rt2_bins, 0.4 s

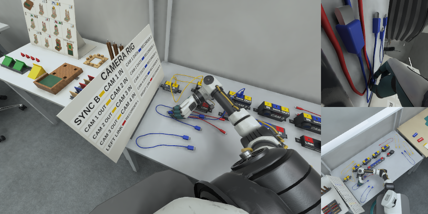R 422 -314 792, 60 55 -58, -68 73 0, 0, tips 15 36 124, 16 58 125, 7 44 68, -10 40 60, -21 40 54. Base. Head -29 50. Camera 87 -42 1403, 52 -31 -80, -48 -88 3

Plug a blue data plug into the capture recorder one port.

0 129 128 132 128 128 128 254 128 128 128 128 128 128 128 128 125 128 129 127 128 129 126 128 128 128 128 128
